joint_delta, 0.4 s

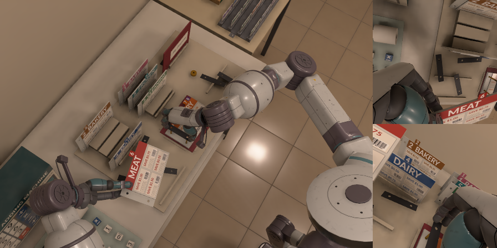R joints 117 33 -69 118 55 -96 69, 706 9 92, -1 0 -100, 99 14 -1, 83, tips 21 7 153, 30 108 154, 5 112 154. L joints 117 59 -59 84 126 -111 89, 681 307 214, -57 -79 -23, -23 -12 97, 0, tips 22 -48 153, 30 -68 154, 6 -68 154. Torso joints 282. Base. Camera 413 494 1386, 20 -37 -91, -76 -64 9

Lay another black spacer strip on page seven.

R494503489502490508508485t501513500i500491500m500495500 L499500500500500501499500t501489496i499507498m500505498 T501 B500500500
